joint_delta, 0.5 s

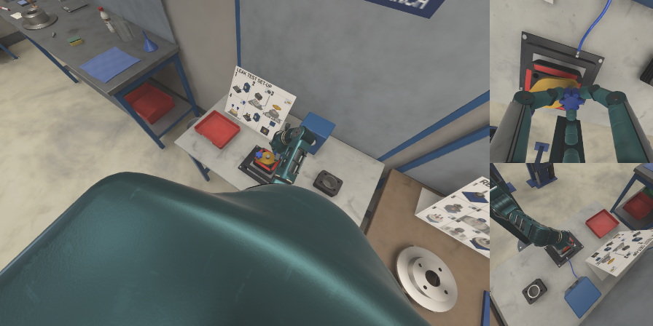R joints -5 19 89 36 -91 119, 506 100 173, 0 0 -100, -31 -95 0, 25, tips 0 -21 151, 18 10 150, -18 10 151. Torso joints 811. Base. Camera 82 33 903, 36 23 -90, 53 -85 0

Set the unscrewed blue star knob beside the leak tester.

R500502519500483512485t500520490i475485484m525485484 B500500500
